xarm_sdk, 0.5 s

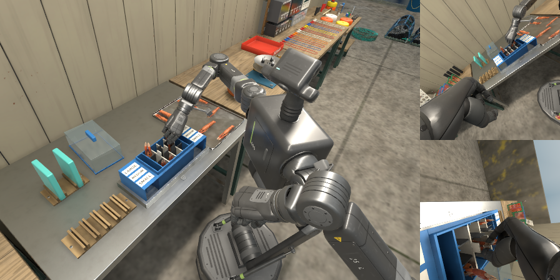R 365 -240 1007, 43 -17 -88, 36 93 0, 5, tips 16 31 124, 16 59 126, 7 44 69, -10 41 61, -21 40 56. L 260 302 1237, 0 0 -100, -65 76 0, 9, tips 15 -30 124, 16 -65 126, 6 -43 74, -10 -40 66, -21 -40 59. Base. Camera 460 552 1753, -24 -69 -68, -96 26 7
right.set_servo_cartesian([365.3, -239.6, 1007.1, -179.9, 27.8, 158.8])
right.set_gripper_position(44)
right.move_thumb(15.6, 31.3, 124.1)
right.move_index(15.9, 58.9, 125.8)
right.move_middle(6.7, 43.6, 69.3)
right.move_ring(-9.5, 41.3, 61.4)
right.move_little(-21.4, 40.0, 55.9)
left.set_servo_cartesian([259.9, 301.6, 1236.5, 180.0, -0.1, -139.8])
left.set_gripper_position(83)
left.move_thumb(14.9, -29.6, 124.3)
left.move_index(15.5, -64.6, 125.8)
left.move_middle(6.4, -43.3, 74.3)
left.move_ring(-9.7, -39.9, 66.0)
left.move_little(-21.4, -39.5, 59.1)
base.move(0.0, 0.0, 0.0)

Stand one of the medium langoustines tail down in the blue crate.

right.set_servo_cartesian([365.4, -237.4, 1037.4, -180.4, 28.0, 158.6])
right.set_gripper_position(0)
right.move_thumb(16.3, 36.6, 123.0)
right.move_index(16.0, 52.9, 123.9)
right.move_middle(6.7, 43.6, 66.3)
right.move_ring(-10.5, 41.3, 59.4)
right.move_little(-21.4, 41.0, 53.9)
left.set_servo_cartesian([259.7, 301.3, 1236.6, 180.0, -0.2, -139.8])
left.set_gripper_position(84)
left.move_thumb(14.8, -29.6, 124.3)
left.move_index(16.1, -64.8, 125.8)
left.move_middle(6.3, -43.3, 74.5)
left.move_ring(-9.8, -40.6, 65.5)
left.move_little(-21.2, -39.5, 58.5)
base.move(0.0, -0.1, 0.0)
